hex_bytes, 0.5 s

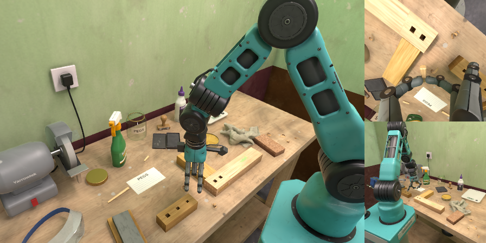R 79 562 596, 9 98 16, -12 17 -98, 3, tips 0 -11 107, 19 79 114, 0 6 109, -19 76 117. Camera 1466, 4 54 84, 100 -7 0

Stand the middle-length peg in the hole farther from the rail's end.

A107387F79D9CC1304FFF8008167F78007D98138007DD7F88007D481C
